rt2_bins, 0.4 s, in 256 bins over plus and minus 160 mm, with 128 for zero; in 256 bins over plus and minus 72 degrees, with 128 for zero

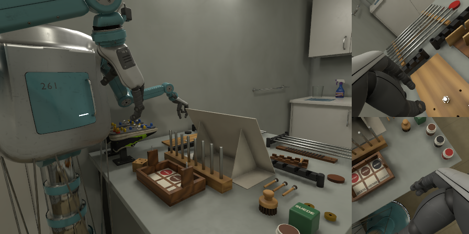R 413 -6 378, -72 23 -66, 69 19 -69, 96, tips 15 -12 123, 21 106 124, 4 106 125. L 78 768 171, 0 -1 -100, -34 -94 1, 14, tips 15 -26 125, 15 -68 126, 6 -43 74. Base. Camera 812 -328 416, -58 80 -18, 81 58 -4

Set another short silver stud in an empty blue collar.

0 128 128 128 128 128 128 0 128 128 128 128 128 128 128 128 128 135 135 86 128 128 154 218 128 128 128 128 128 128 128 128 128 128 128 128
